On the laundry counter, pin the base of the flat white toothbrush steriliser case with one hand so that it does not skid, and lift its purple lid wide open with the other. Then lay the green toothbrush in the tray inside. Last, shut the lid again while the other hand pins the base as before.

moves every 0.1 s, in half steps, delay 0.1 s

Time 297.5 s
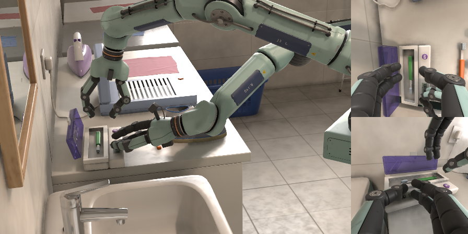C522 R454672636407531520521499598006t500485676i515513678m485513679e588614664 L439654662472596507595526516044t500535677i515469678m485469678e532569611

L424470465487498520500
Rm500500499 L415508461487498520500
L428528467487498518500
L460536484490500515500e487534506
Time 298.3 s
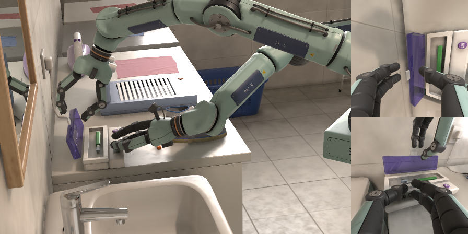C522 R454672636407531520521499598006t500485676i515513678m485513678e588614664 L421653653452587493587549512045t500535677i515467678m485467678e531575616

hold
L492514499
L484528500500502500500
L486540500
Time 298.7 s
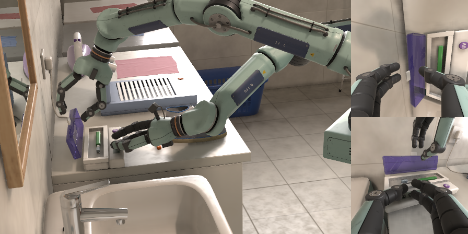C522 R454672636407531520521499598006t500485676i515513678m485513678e588614664 L420655653452587493586549512045t500535677i515467678m485467678e530579617

L492540501500502500500
Rm500501501 L502538500
L510532501
L520512501
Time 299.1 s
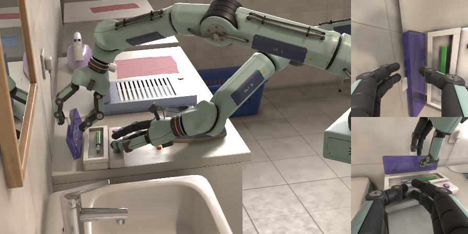C522 R454672636407531520521499598005t500485676i515513678m485513678e588614664 L418662653452588494587548511045t500535677i515467678m485467678e529582617

L532488505
L542472506501500492500
L551472507502500484500
L553480508503500478500
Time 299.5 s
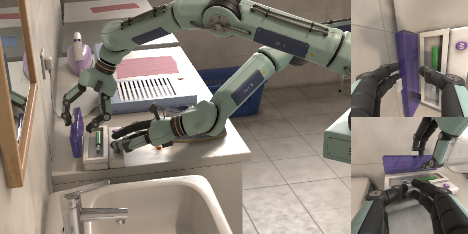C522 R454672636407531520521499598006t500485676i515513678m485514678e588614664 L426661654455589494588546512045t500535677i515467678m485467678e531573614

L555488508503500478500
L555500508503500478500
L553508508501500478500
L547518507501500478500
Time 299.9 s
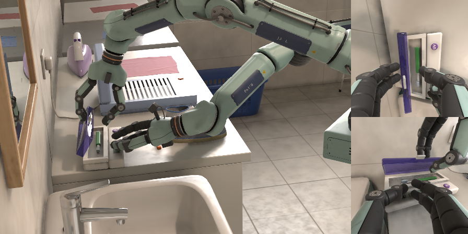C522 R454672636407531520521499598006t500485676i515513678m485514678e588613664 L437659655467594496593533512045t500535677i515467678m485467678e532570613

L540522506503500480500
L534528503
L528530502
L522530503
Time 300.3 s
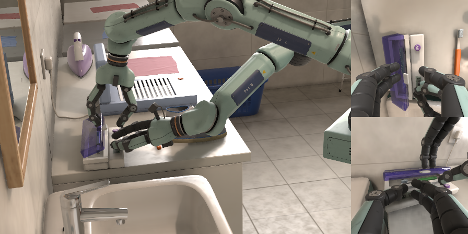C522 R454672636407531520521499598006t500485676i515513678m485514678e588613664 L446664657479598497597521512045t500535677i515467678m485467678e532570612

L516526502
Rm500500499 L512526502500500498500
L512534502
hold
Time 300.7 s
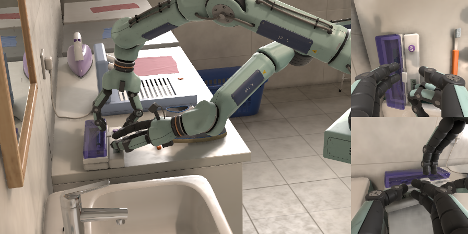C522 R454672636407531520521499598006t500485676i515513678m485514678e588614664 L449667657478597498597523513047t500535677i515465678m485465678e532569611

L506530499i500504501m500504501
Lm500505501
Li500505501m500506501
L506526499i500505501
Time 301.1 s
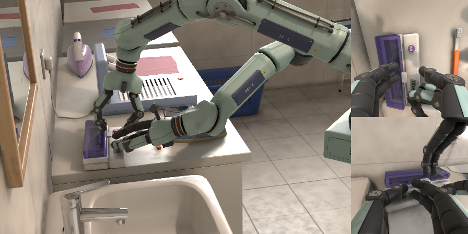C522 R454672636407531520521499598006t500485676i515513678m485514677e588614664 L449668657476597498596524513048t500535677i515464678m485464678e533568611

L506512499m500506501
R498498500 L508494499t500503500i500503500m500504500
R502486500 L508470497t500506500i500499500m500500499
R508470499t500497500i500503500m500503501 L508444497t500510500i500493500m500493500e508478487
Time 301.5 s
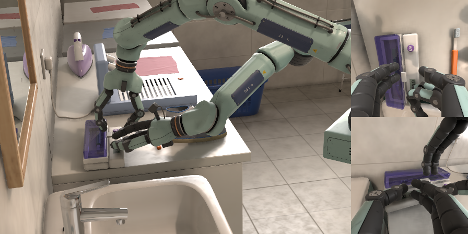C522 R454672636407531520521499598006t500485676i515513678m485513677e588613664 L450667657478597497597523513046t500535677i515466679m485466679e533567611

R520458505t500494500i500506500m500506500 L515424494t500511500i500487500m500487500e517462482
R533456511t500491500i500509500m500509500 L523422491t500512500i500486499m500485500e523454483
R545460521t500489500i500511500m500511500 L526418490i500489499e529448484
R557462526t500488500i500512500m500512500 L528418490e529450482
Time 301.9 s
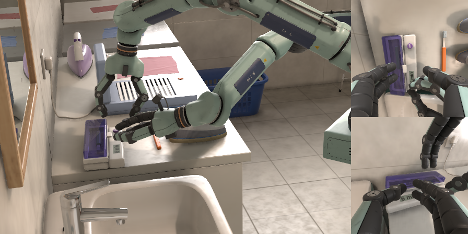C522 R458664637407531520521499598016t500480676i515518678m485518678e587603669 L453653656479598498597521513068t500547677i515456679m485456678e537560608

R564464530t500488500i500512500m500512500 L528416488
R566464530t500488500i500512500m500512500 L530418490t500501500
R560468531t500489500i500512500m500512500 L528420490m500499500
R555472526 L525428492
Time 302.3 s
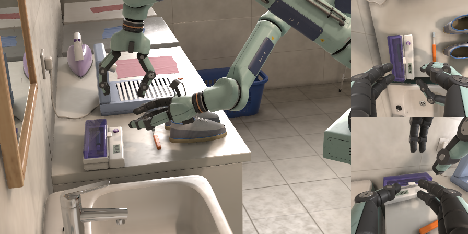C522 R472655644407531520521500598047t500464676i515534678m485534678e590583683 L460633654479598498597521513079t500552677i515450678m485450678e545546603

R544478520 L519442493
R532482515 L515456494
R519490511 L508476497
hold
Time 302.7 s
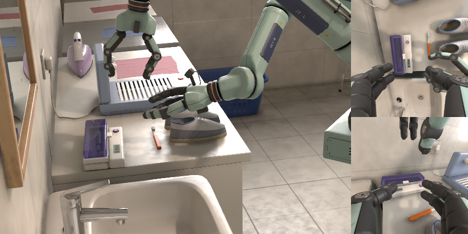C522 R480651648407531520521499598059t500459676i515540678m485540678e592576687 L464622652479598498597521512079t500552677i515450678m485450678e549542601

L500502500
hold
hold
hold
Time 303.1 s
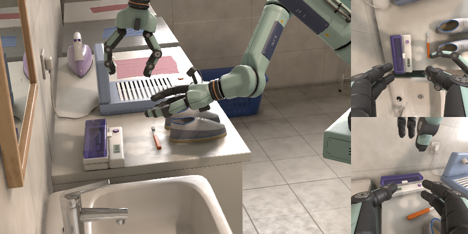C522 R481651648407531520521499598059t500459676i515540678m485540678e592575688 L464621652479598498597521513079t500552677i515450678m485450678e549542601

hold
L500500500
hold
hold
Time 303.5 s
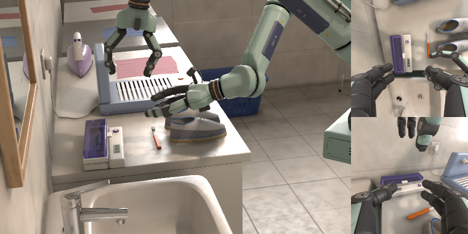C522 R481651648407531520521499598059t500459676i515540678m485540678e592575688 L464621652479598498597521513079t500552677i515450678m485450678e549542601

hold
hold
hold
hold
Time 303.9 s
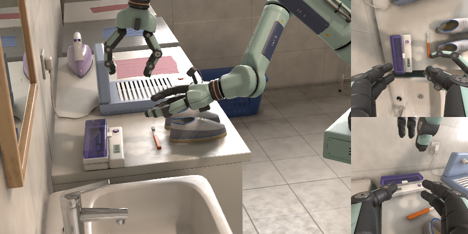C522 R481651648407531520521499598059t500459676i515540678m485540678e592575688 L464621652479598498597521513079t500552677i515450678m485450678e549542601

done
